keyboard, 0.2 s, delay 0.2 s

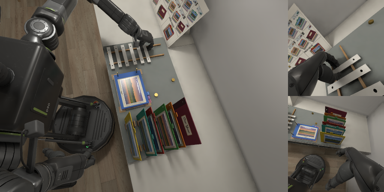R -177 488 -19, -41 88 25, 89 44 -9, 96, tips 15 -12 123, 23 106 124, 6 106 125, -10 40 66, -22 39 60. L 79 761 565, 0 100 0, -97 0 -26, 16, tips 15 -32 125, 24 -63 126, 6 -63 125, -10 -40 64, -21 -39 57. Base. Camera 1592, 9 94 32, 100 -9 0

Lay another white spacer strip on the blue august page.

L> r5 s1 x15 ring 0 0 -1 little 0 -1 -1
